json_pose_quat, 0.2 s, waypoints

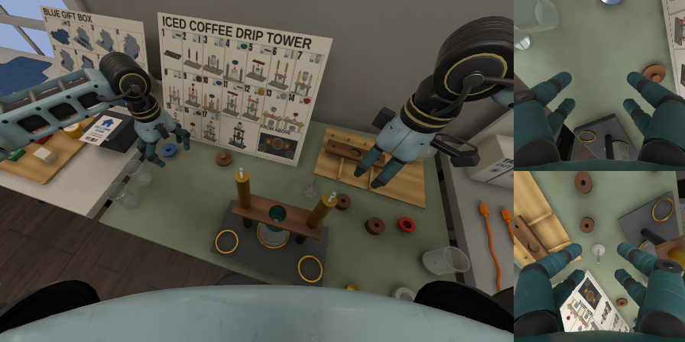R 343 -239 989, -1 1 -100, -71 70 1, 39, tips 18 -27 131, 19 28 131, -19 28 131, -19 -27 131. L 464 240 892, 0 0 -100, 71 -71 0, 62, tips 19 39 131, 19 -39 131, -19 -39 131, -19 39 131. Base. Head 0 58. Camera 122 0 1335, 53 0 -85, 0 -100 0
{"right": {"position": [0.343, -0.239, 0.989], "rotation": [0.003, 0.386, -0.923, -0.004], "gripper": 0.039, "thumb": [0.018, -0.027, 0.131], "index": [0.019, 0.028, 0.131], "middle": [-0.019, 0.028, 0.131], "ring": [-0.019, -0.027, 0.131]}, "left": {"position": [0.464, 0.240, 0.892], "rotation": [0.002, 0.924, 0.383, 0.000], "gripper": 0.062, "thumb": [0.019, 0.039, 0.131], "index": [0.019, -0.039, 0.131], "middle": [-0.019, -0.039, 0.131], "ring": [-0.019, 0.039, 0.131]}, "base": [0.000, 0.000, 0.000], "head": [0.001, 1.012]}

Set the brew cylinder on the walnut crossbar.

{"right": {"position": [0.335, -0.255, 0.983], "gripper": 0.063, "thumb": [0.018, -0.043, 0.131], "index": [0.019, 0.043, 0.131], "middle": [-0.019, 0.044, 0.131], "ring": [-0.019, -0.043, 0.131]}, "left": {"position": [0.463, 0.240, 0.892], "index": [0.019, -0.040, 0.131]}, "base": [0.000, 0.000, -0.001], "head": [-0.001, 1.010]}
